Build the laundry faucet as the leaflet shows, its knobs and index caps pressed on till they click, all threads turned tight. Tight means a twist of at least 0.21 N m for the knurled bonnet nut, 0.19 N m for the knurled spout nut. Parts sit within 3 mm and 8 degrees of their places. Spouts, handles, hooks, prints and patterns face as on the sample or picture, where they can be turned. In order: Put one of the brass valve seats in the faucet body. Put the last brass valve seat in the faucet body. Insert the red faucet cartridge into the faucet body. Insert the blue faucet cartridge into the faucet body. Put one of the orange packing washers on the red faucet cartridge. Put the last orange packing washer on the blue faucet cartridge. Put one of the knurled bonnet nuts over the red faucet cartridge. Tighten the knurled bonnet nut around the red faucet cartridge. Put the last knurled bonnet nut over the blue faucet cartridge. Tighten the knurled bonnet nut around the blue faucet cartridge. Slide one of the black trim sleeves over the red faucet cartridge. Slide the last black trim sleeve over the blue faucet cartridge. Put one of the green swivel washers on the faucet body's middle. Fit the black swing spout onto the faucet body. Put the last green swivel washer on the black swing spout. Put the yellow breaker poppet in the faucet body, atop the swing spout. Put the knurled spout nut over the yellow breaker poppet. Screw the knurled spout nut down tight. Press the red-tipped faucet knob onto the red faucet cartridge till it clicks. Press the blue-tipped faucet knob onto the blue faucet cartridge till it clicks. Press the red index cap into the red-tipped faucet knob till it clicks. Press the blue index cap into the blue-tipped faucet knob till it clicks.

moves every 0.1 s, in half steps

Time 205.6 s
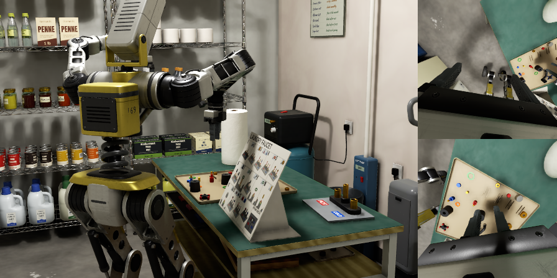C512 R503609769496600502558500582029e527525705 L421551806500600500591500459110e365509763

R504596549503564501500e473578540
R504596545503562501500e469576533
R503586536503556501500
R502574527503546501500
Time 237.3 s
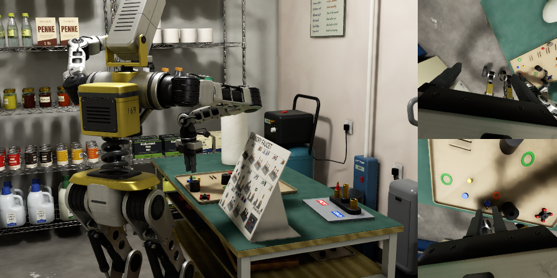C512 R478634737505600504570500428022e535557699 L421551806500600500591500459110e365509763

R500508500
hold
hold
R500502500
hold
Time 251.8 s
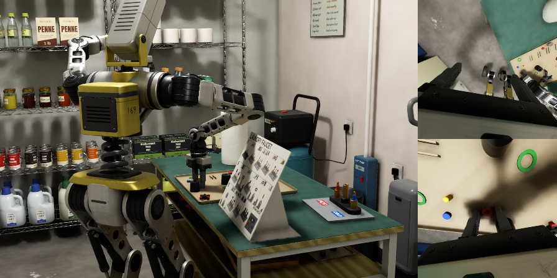C512 R486649734500600500564500423034e537562694 L421551806500600500591500459110e365509763

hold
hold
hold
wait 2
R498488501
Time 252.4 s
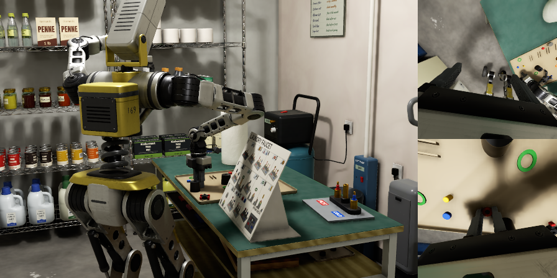C512 R486649734500600500564500423021e537562694 L421551806500600500591500459110e365509763

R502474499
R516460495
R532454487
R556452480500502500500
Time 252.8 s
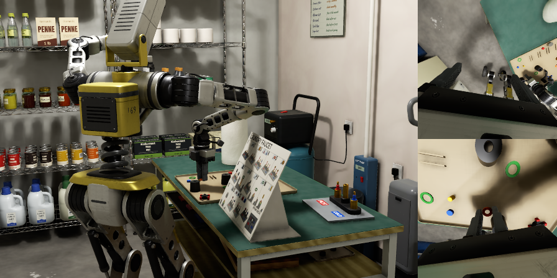C512 R491640733500600500564500423022e541558691 L421551807500600500591500459110e365509763

R578456471500504500500e546460432
R589464465e544462422
R591468461500504500500e539468413
R593472460e530474414
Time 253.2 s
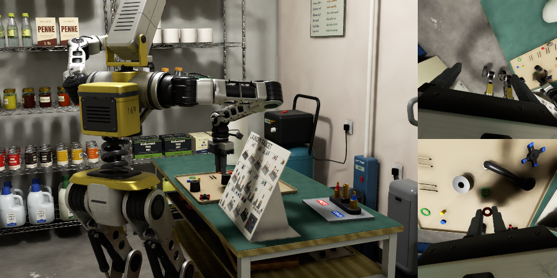C512 R511632725500600501561501421021e551550674 L421551807500600500591500459110e365509763

R594476459497504499500
R594478459497504499500
R594478459500504500500
R596480458502504499500
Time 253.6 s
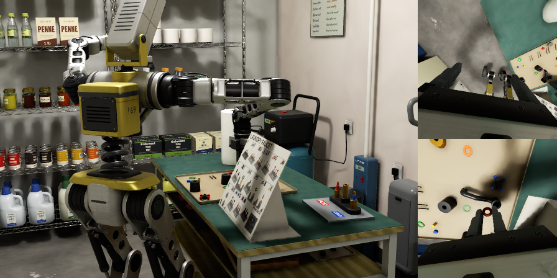C512 R532627716500600500559501419021e555546655 L421551806500600500591500459110e365509763

R595482456499504498500
R595484456499504498500
R594484454500504500500
R594486454500504500500
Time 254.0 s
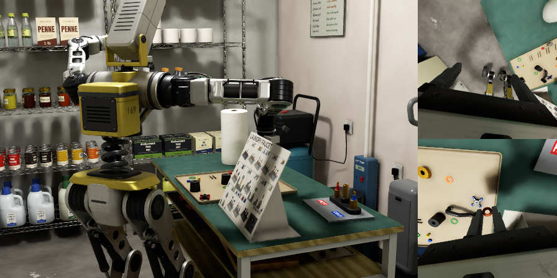C512 R553623706500600500556500417021e554545639 L421551806500600500591500459110e365509763

R595486456
R594488454499504498500
R593490453
R593492453500504500500
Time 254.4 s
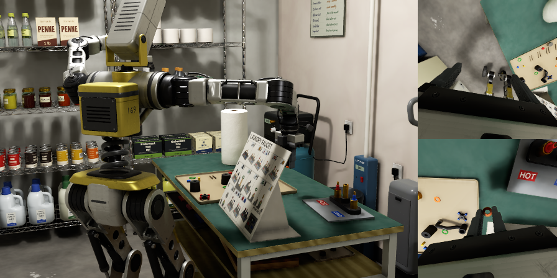C512 R574620696500600500554500416020e553545631 L421551806500600500591500459110e365509763

R593494453500504500500
R593496453499504498500
R595498452499504498500
R594502450e504496518 Le499500498
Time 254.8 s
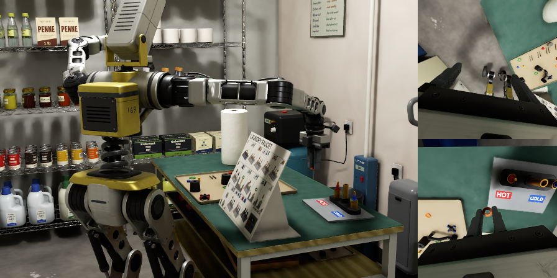C512 R595620686499600500552500414021e553545631 L421551806500600500591500459110e365509763

R590506452499504498500
R580512458501504497500
R563524464
R540528478
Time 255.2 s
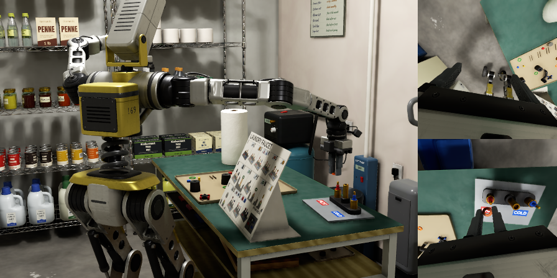C512 R611624678500600500550500413021e554546638 L421551806500600500591500459110e365509763

R519526489499502498500
R507520496
R502512499
R500506500
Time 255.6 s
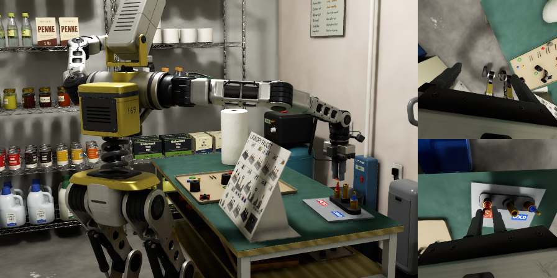C512 R613627677500600500549500413021e555548641 L421551806500600500591500459110e365509763

R500504500
hold
hold
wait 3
R498510501
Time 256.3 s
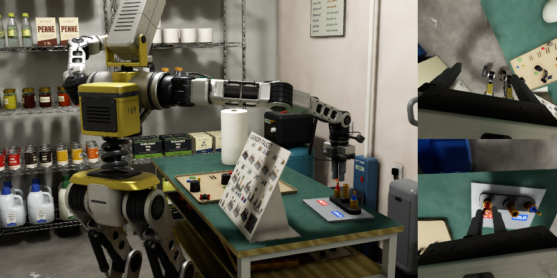C512 R613628677500600500549500413021e555548641 L421551806500600500591500459110e365509763

R497520499
R500520500
R501516502
R500514500
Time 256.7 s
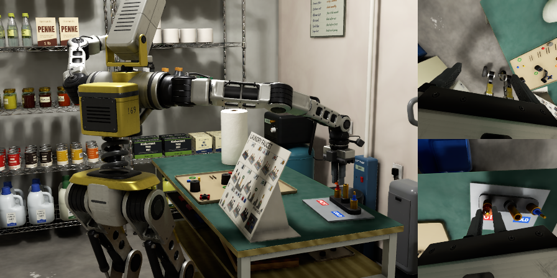C512 R612632677500600500549500413021e555549643 L421551806500600500591500459110e365509763

R500510500
hold
hold
hold
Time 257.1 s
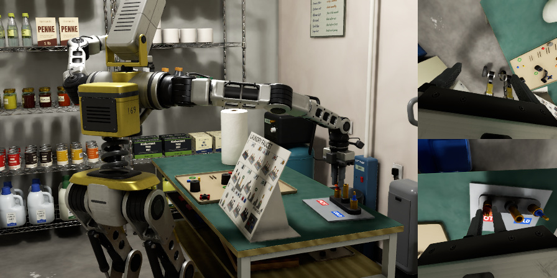C512 R612633677500600500549500413021e555550643 L421551806500600500591500459110e365509763

R500508500
R500516500
R500516500
R500510500
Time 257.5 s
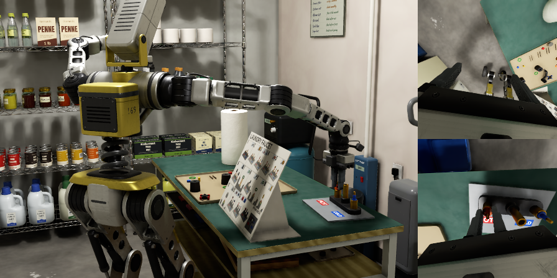C512 R612636677500600500549500413021e555551645 L421551807500600500591500459110e365509763

hold
hold
R500502500500500500514
hold
hold
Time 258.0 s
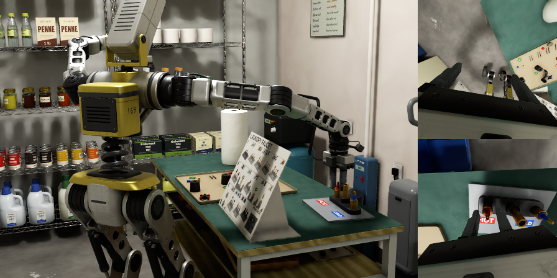C512 R612636677500600500549500413035e555552645 L421551806500600500591500459110e365509763

hold
R500498500
R500486500
R500468500
R494446506500502500500
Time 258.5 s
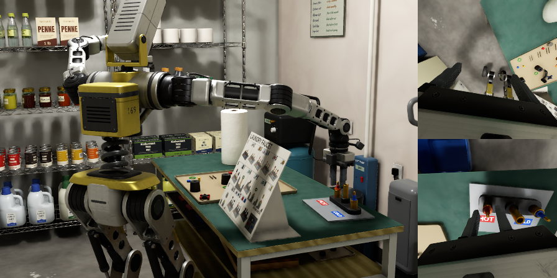C512 R612633677500600500549500413035e555550643 L421551807500600500591500459110e365509763

R484434517500506500500
R469442533500508500500
R455460549500508500500
R442480566500508500500
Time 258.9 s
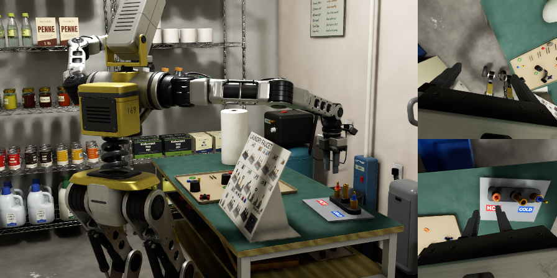C512 R606621684501600500545500411035e554545637 L421551806500600500591500459110e365509763

R432498577502508499500
R430510580502508499500e505494520
R428518579500508500500e506494534
R430520580500508500500
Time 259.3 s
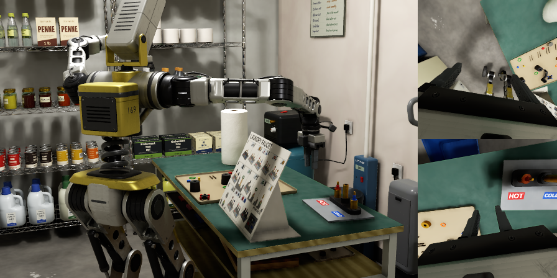C512 R590622701502600500539500408035e555544641 L421551806500600500591500459110e365509763

R428524579500508500500
R430526578501508502500
R433526578503508501500
R433528578502508499500
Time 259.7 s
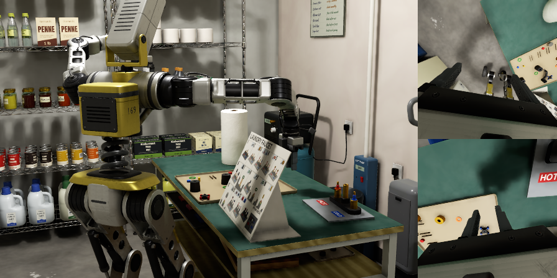C512 R575627718502600501534500406035e555545653 L421551806500600500591500459110e365509763

R432532577500508500500
R433536574500508500500e489512575
R437540573502508499500e484516578
R446546561502506499500e481522565
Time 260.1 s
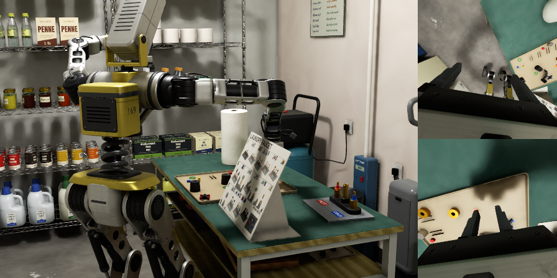C512 R560635734503600501528500404035e552549669 L421551806500600500591500459110e365509763

R460548546500504500500e480528556
R479542527500504500500e484522540
R490532511e491516520
R498518501502500499500
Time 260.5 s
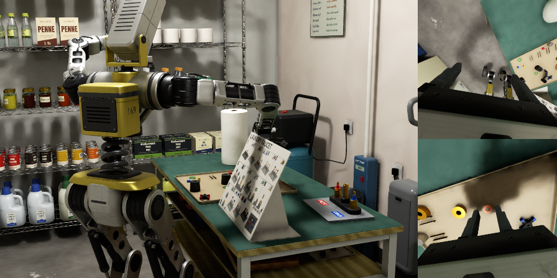C512 R554645741503600500525500403035e549553678 L421551807500600500591500459110e365509763

R500508500
hold
R500502500
hold
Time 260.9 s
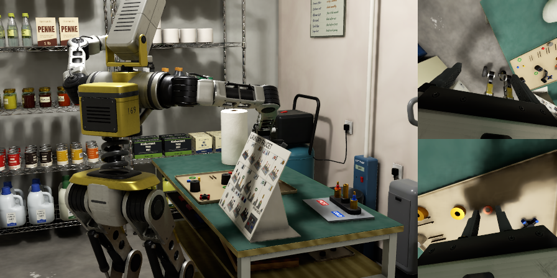C512 R554646741503600501525500403035e549554678 L421551806500600500591500459110e365509763

hold
hold
R500508500
R499516498
R499516498
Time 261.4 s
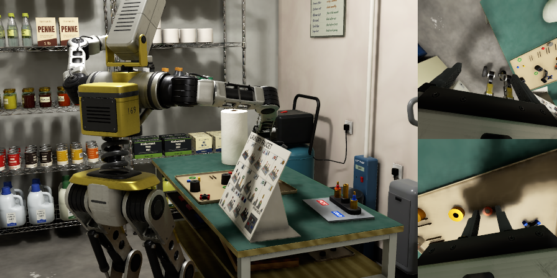C512 R553648741503600501525500403035e548555679 L421551806500600500591500459110e365509763

R500510500
R500506500
hold
R500502500500500500465
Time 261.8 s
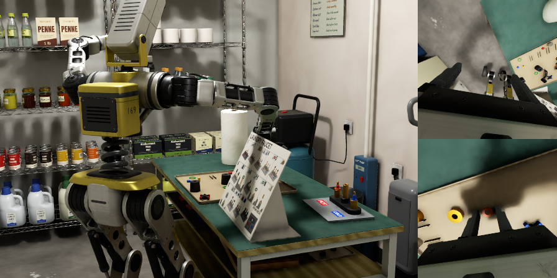C512 R554649741503600501525500403035e548556679 L421551806500600500591500459110e365509763

hold
hold
hold
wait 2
R500488500
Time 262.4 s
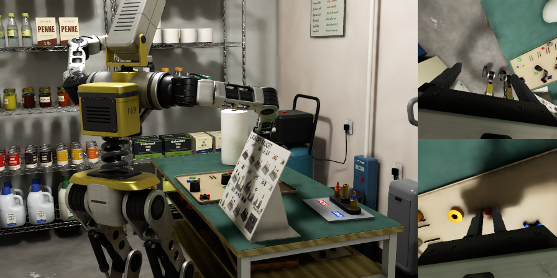C512 R553649741503600501525500403021e548556679 L421551806500600500591500459110e365509763

R502472499
R509456488
R518450472
R534450449
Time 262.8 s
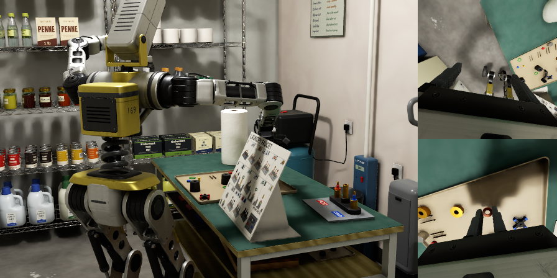C512 R557639736504600501525500403021e551551674 L421551807500600500591500459110e365509763

R547452431
R553458421
R553466418
R555470417
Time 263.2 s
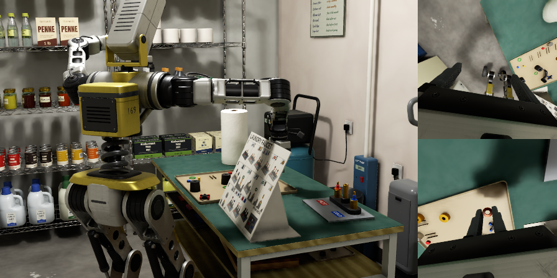C512 R569630719503600501525500403021e555546656 L421551806500600500591500459110e365509763

R557472416
R557476414
R557478414
R557480414
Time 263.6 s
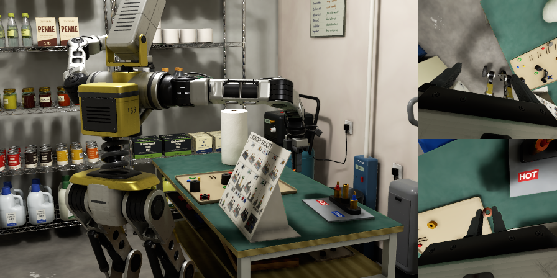C512 R581625700503600501525500403021e554545639 L421551806500600500591500459110e365509763

R558482415
R558482415
R558484415
R557488414
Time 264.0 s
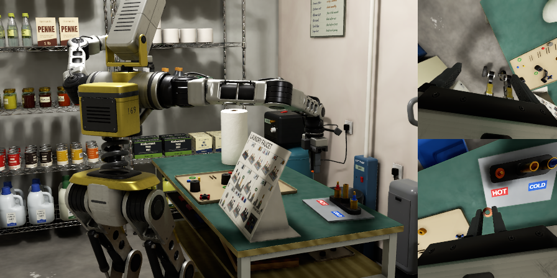C512 R595621682503600501525500403021e552545627 L421551806500600500591500459110e365509763

R559490412
R559492412
R557494414
R559500412
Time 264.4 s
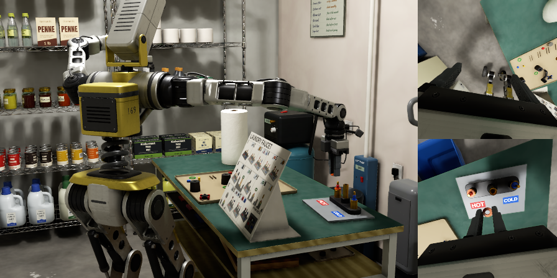C512 R608620662503600501525501403021e550545622 L421551806500600500591500459110e365509763

R558506415
R549516426
R539524441
R525526464499500498500
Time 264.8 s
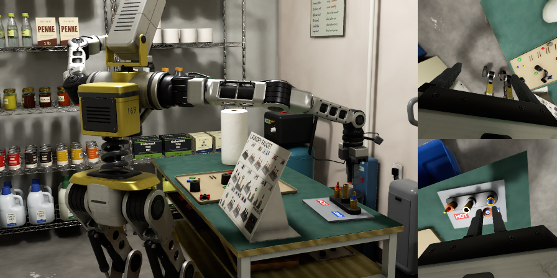C512 R618624647503600501525501403021e551546625 L421551806500600500591500459110e365509763

R512526486
R504520495
R502512499
R500506500
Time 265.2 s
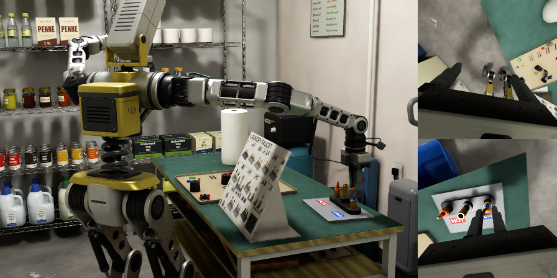C512 R619627646503600501525500403021e552547628 L421551806500600500591500459110e365509763

R498504501
hold
R500502500
hold
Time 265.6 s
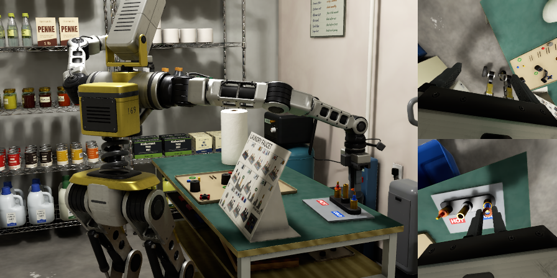C512 R619628646503600501525500403021e552547628 L421551806500600500591500459110e365509763

hold
hold
R500510500
R502518499
R502520499
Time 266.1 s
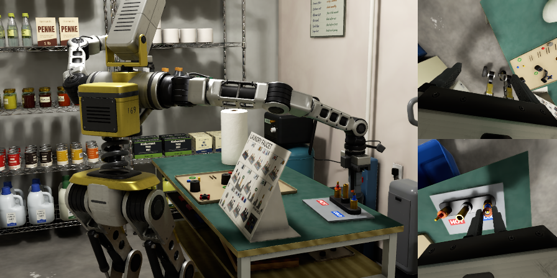C512 R619630647503600501525500403021e552548629 L421551806500600500591500459110e365509763

R500516500
R500512500
R500508500
R500506500
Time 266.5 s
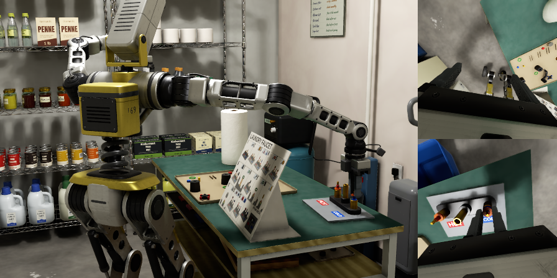C512 R619633647503600501525500403021e553549631 L421551806500600500591500459110e365509763

hold
hold
hold
R500508500
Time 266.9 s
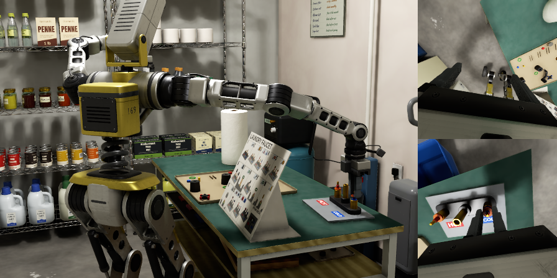C512 R619633646503600501525500403021e553549631 L421551806500600500591500459110e365509763

R500514500
R500514500
R500510500
R500506500
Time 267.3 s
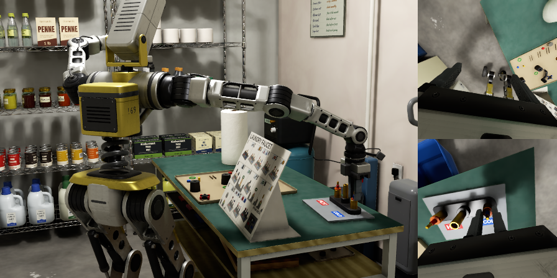C512 R619636647503600501525500403021e553551633 L421551806500600500591500459110e365509763

hold
hold
R500502500500500500510
hold
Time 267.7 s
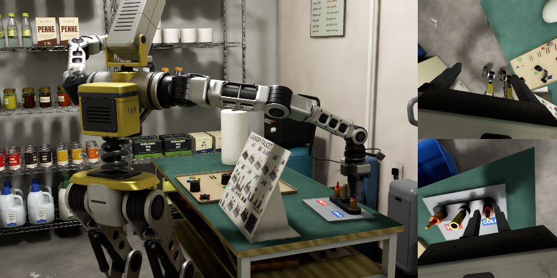C512 R619636647503600501525500403031e553551633 L421551806500600500591500459110e365509763

hold
hold
R500496500
R500484500
R498470501
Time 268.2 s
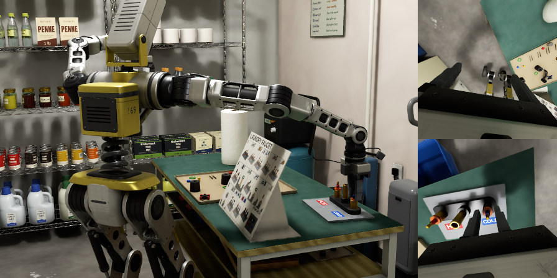C512 R619635647503600501525500403031e553550632 L421551807500600500591500459110e365509763

R495452510499498498500
R490438525501498497512
R477442551502496496500
R465456573501496497500
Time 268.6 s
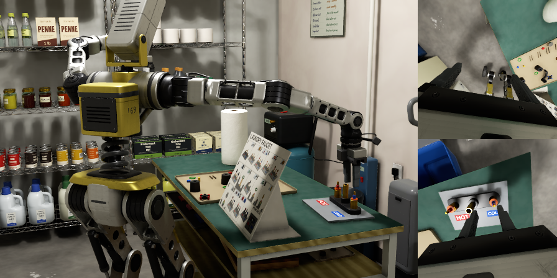C512 R616623652505600502527500404043e550545624 L421551806500600500591500459110e365509763

R457472587501496497500
R454486594502494496500
R453496596502494496500
R454500598502496496500
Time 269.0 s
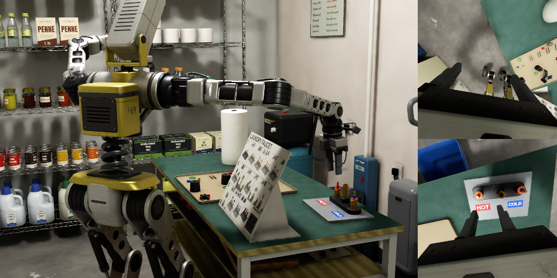C512 R606619672509600503531500405043e550545623 L421551806500600500591500459110e365509763

R453504596501496497500
R452506597502494496500
R453508596502494496500
R452508595502496496500e515500552
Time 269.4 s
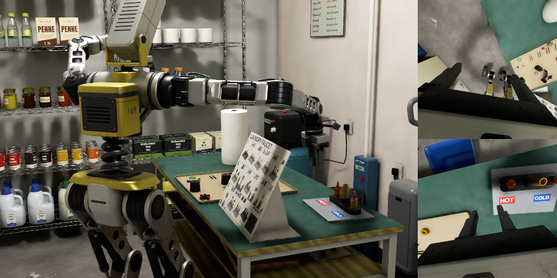C512 R595620694512599504534500406043e553546632 L421551806500600500591500459110e365509763

R452510595501496495500e514500562
R453510596501494495500e512500565
R455512595502494496500
R455510595502494496500
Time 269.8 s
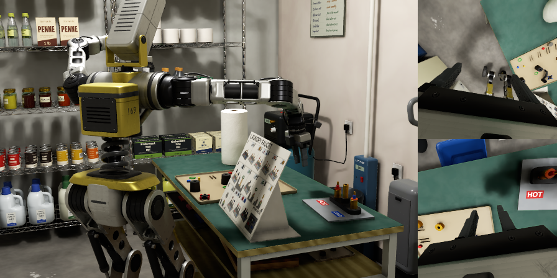C512 R585622715515599506538500407043e555546646 L421551807500600500591500459110e365509763

R454512594502494496500
R453514596502496496500
R453514596502496496500
R454514594502494496500
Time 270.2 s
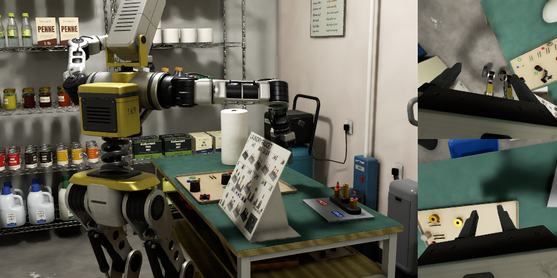C512 R574625736518598508541500409043e554548664 L421551807500600500591500459110e365509763

R454516594502494496500
R455518595502496496500
R455520595501494495500
R455520595503494493500
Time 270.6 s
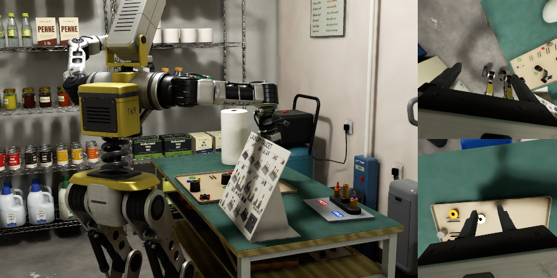C512 R564629757520597510545499411043e547552683 L421551807500600500591500459110e365509763

R454524594504494495500
R456526590502496496500
R461532578502496496500
R470534563502496496500
